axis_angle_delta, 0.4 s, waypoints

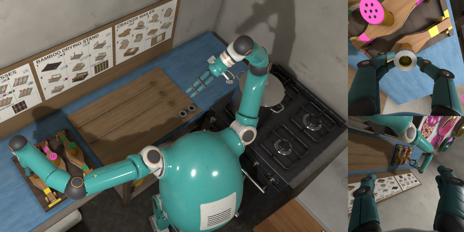R 181 36 636, 0 67 -75, -64 57 51, 126, tips 0 -75 146, 12 74 147, -12 74 147. L 284 714 148, 1 -2 -100, -95 30 -2, 38, tips 0 28 145, 12 -28 146, -12 -27 146. Base. Camera -459 524 1600, 46 -31 -83, -37 -92 13

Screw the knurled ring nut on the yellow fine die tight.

right position: 0.1 0.1 0.0; index: 0.0 0.0 0.0; middle: 0.0 0.0 0.0
left position: 0.0 -0.1 -0.7; rotation: 0.00 0.01 -1.00 53.7; gripper: 2.4; thumb: 0.0 -2.4 -0.9; index: 0.0 2.0 -0.6; middle: 0.0 2.0 -0.7
base: 0.0 0.0 0.0
